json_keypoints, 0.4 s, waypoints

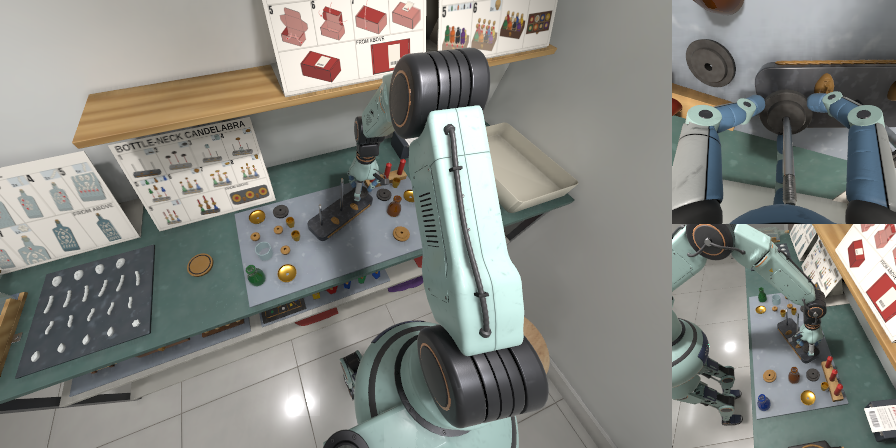R 547 -99 76, 0 1 -100, 15 99 1, 51, tips 0 -31 146, 30 18 146, -29 17 146. Base. Head -20 57. Camera 36 186 746, 51 -19 -84, -35 -94 0
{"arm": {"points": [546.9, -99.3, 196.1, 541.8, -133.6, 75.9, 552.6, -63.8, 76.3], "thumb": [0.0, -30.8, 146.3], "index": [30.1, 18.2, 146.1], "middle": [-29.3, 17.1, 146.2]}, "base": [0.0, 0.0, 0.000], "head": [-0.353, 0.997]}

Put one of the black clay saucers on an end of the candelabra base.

{"arm": {"points": [546.6, -99.2, 186.7, 542.8, -127.2, 66.6, 551.7, -70.1, 66.9], "thumb": [0.0, -32.0, 146.4], "index": [31.1, 19.2, 146.1], "middle": [-30.4, 17.2, 146.3]}, "base": [-0.1, 0.1, 0.000]}
